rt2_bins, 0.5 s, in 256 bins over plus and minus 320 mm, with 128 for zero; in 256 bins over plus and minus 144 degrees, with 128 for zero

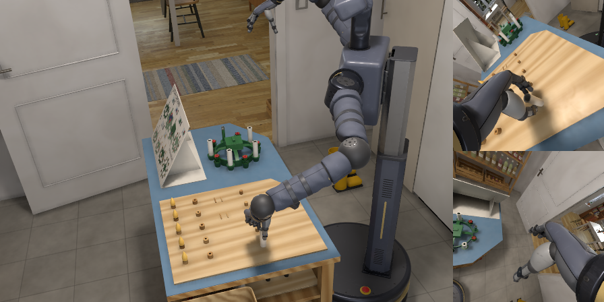R 481 -166 481, 0 0 -100, 100 0 0, 96, tips 15 -12 123, 21 106 124, 4 106 125, -13 107 122, -28 104 102. L 245 622 71, 0 -1 -100, -50 87 -1, 33, tips 15 -23 125, 24 -70 126, 7 -71 125, -10 -40 66, -21 -39 60. Base. Camera -154 1746 1161, 35 -77 -54, -93 -36 -8

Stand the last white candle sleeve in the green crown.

0 128 128 128 128 128 128 0 128 128 128 128 128 128 128 128 128 128 128 128 128 128 128 128 128 125 128 128 128 193 128 125 128 128 131 128 128 130 128 128 128 128 128 128 128 128 128 128
